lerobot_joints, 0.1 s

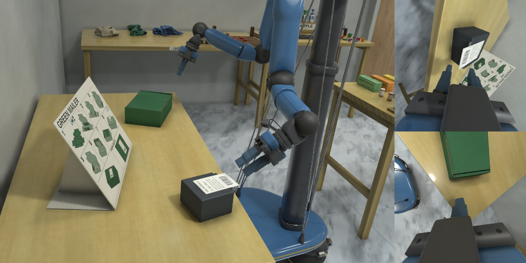R joints -3 0 113 13 -90 -86, 505 -142 159, 37 25 -90, 93 -2 37, 0. L joints 100 2 91 51 -86 19, 185 627 109, 75 23 -62, 52 38 77, 40. Torso joints 750. Base. Camera 244 1654 671, 8 -91 -41, -99 -11 6
{"right_j1.pos": -2.9, "right_j2.pos": -0.1, "right_j3.pos": 112.8, "right_j4.pos": 13.5, "right_j5.pos": -89.7, "right_j6.pos": -86.3, "right_grip.pos": 0, "left_j1.pos": 99.8, "left_j2.pos": 1.5, "left_j3.pos": 90.7, "left_j4.pos": 51.2, "left_j5.pos": -85.5, "left_j6.pos": 18.7, "left_grip.pos": 42, "t1.pos": 749.7, "forward.pos": 0.0, "left.pos": 0.0, "turn_left.pos": 0.0}

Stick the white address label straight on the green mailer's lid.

{"right_j1.pos": -3.0, "right_j2.pos": -0.1, "right_j3.pos": 112.7, "right_j4.pos": 13.4, "right_j5.pos": -89.7, "right_j6.pos": -86.3, "right_grip.pos": 0, "left_j1.pos": 98.4, "left_j2.pos": 2.5, "left_j3.pos": 86.1, "left_j4.pos": 51.0, "left_j5.pos": -82.0, "left_j6.pos": 17.2, "left_grip.pos": 42, "t1.pos": 749.7, "forward.pos": 0.1, "left.pos": 0.1, "turn_left.pos": 0.0}
